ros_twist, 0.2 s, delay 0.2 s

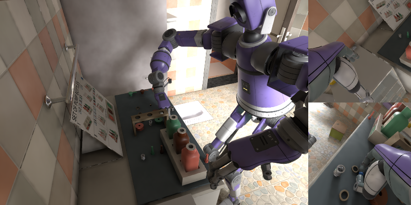R 384 -196 824, 0 0 -100, 12 99 0, 0, tips 18 36 105, 19 58 107, 7 44 65, -10 41 57. L 492 394 1123, 0 0 -100, -89 46 0, 96, tips 15 12 123, 21 -106 124, 4 -106 125, -13 -107 122. Base. Camera 744 548 1497, -30 -76 -57, -92 40 -5

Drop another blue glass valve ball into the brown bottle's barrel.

right_twist: {linear: {x: -0.001, y: -0.001, z: 0.104}, angular: {x: 0.00, y: 0.00, z: 0.00}}
right_gripper: {position: 0.000}
right_thumb: {thumb_x: -0.004, thumb_y: -0.010, thumb_z: 0.003}
right_index: {index_x: -0.002, index_y: 0.005, index_z: 0.003}
right_middle: {middle_x: 0.000, middle_y: 0.000, middle_z: 0.000}
right_ring: {ring_x: 0.000, ring_y: 0.000, ring_z: 0.000}
left_twist: {linear: {x: 0.000, y: 0.000, z: 0.000}, angular: {x: 0.00, y: 0.00, z: 0.00}}
left_gripper: {position: 0.096}
left_thumb: {thumb_x: 0.000, thumb_y: 0.000, thumb_z: 0.000}
left_index: {index_x: 0.000, index_y: 0.000, index_z: 0.000}
left_middle: {middle_x: 0.000, middle_y: 0.000, middle_z: 0.000}
left_ring: {ring_x: 0.000, ring_y: 0.000, ring_z: 0.000}
cmd_vel: {linear: {x: 0.000, y: 0.000}, angular: {z: 0.00}}
